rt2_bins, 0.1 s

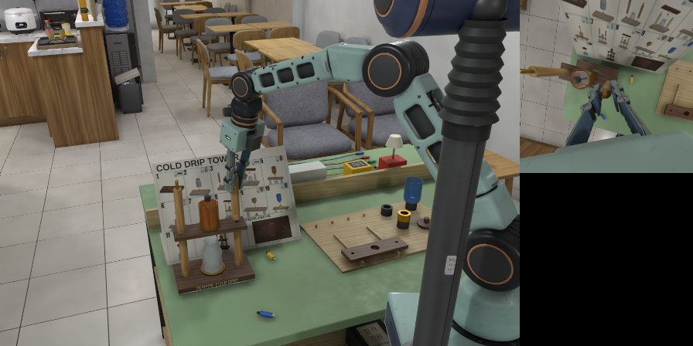R 427 502 280, 16 19 -97, 76 -65 0, 21. Base. Camera -659 359 805, 91 6 -41, 6 -100 -2

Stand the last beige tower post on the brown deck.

0 128 128 126 128 128 128 235 128 128 128
